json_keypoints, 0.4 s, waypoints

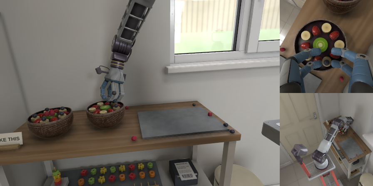R 641 -563 94, 29 19 -94, 52 -85 -1, 23, tips 18 -19 131, 18 19 131, -18 19 131, -18 -20 131. Camera 559 118 329, -8 -95 -29, -99 10 -5
{"arm": {"points": [606.4, -585.7, 206.7, 630.1, -545.2, 94.3, 652.2, -581.5, 93.9], "thumb": [18.4, -19.2, 130.5], "index": [18.4, 19.4, 130.5], "middle": [-18.4, 19.3, 130.9], "ring": [-18.4, -19.7, 130.9]}}

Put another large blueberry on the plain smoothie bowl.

{"arm": {"points": [547.3, -559.1, 226.5, 572.1, -518.5, 114.1, 594.8, -556.7, 114.1], "thumb": [18.4, -20.2, 130.5], "index": [18.4, 20.4, 130.5], "middle": [-18.4, 19.6, 131.0], "ring": [-18.4, -19.5, 131.0]}}
